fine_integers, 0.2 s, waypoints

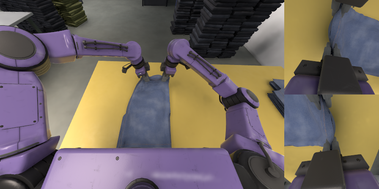R 525 -139 885, 4 10 -99, 100 -1 4, 9. L 526 -32 884, 3 -38 -93, -100 1 -3, 11. Base. Head 0 58. Camera 119 0 1342, 53 0 -85, 0 -100 0
52450,-13912,88533,-21953,-21780,-1563,945,52593,-3165,88373,20068,-20390,4266,1114,0,0,0,-16,10104

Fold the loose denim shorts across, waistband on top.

50522,-13919,90542,-22436,-22398,-3021,535,50670,-3113,90392,20285,-21137,5725,699,58,0,0,-8,10068
